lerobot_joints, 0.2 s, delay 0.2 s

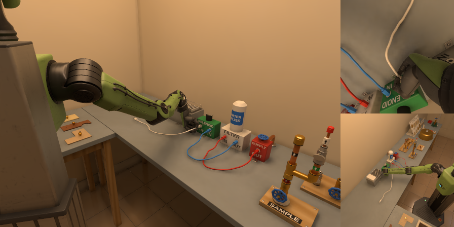R joints 35 41 47 -91 -76, 404 -648 44, -55 -75 -36, 32 21 -92, 0, tips 19 38 104, 19 54 106, 7 43 64, -10 42 57. Torso joints 662. Base. Camera -531 -313 567, 90 -17 -40, -18 -98 0
{"j1.pos": 35.4, "j2.pos": 41.1, "j3.pos": 47.4, "j4.pos": -91.0, "j5.pos": -75.8, "grip.pos": 0, "thumb_x.pos": 18.7, "thumb_y.pos": 38.4, "thumb_z.pos": 104.1, "index_x.pos": 19.3, "index_y.pos": 54.2, "index_z.pos": 105.9, "middle_x.pos": 6.7, "middle_y.pos": 43.2, "middle_z.pos": 64.5, "ring_x.pos": -9.9, "ring_y.pos": 41.5, "ring_z.pos": 57.2, "t1.pos": 661.7, "forward.pos": 0.0, "left.pos": 0.0, "turn_left.pos": 0.0}

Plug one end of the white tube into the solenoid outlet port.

{"j1.pos": 38.0, "j2.pos": 41.6, "j3.pos": 43.7, "j4.pos": -88.3, "j5.pos": -77.4, "grip.pos": 0, "thumb_x.pos": 22.7, "thumb_y.pos": 66.7, "thumb_z.pos": 81.5, "index_x.pos": 26.3, "index_y.pos": 26.9, "index_z.pos": 82.2, "middle_x.pos": 6.7, "middle_y.pos": 44.2, "middle_z.pos": 63.4, "ring_x.pos": -9.9, "ring_y.pos": 42.7, "ring_z.pos": 55.8, "t1.pos": 661.7, "forward.pos": 0.2, "left.pos": 0.0, "turn_left.pos": 0.0}
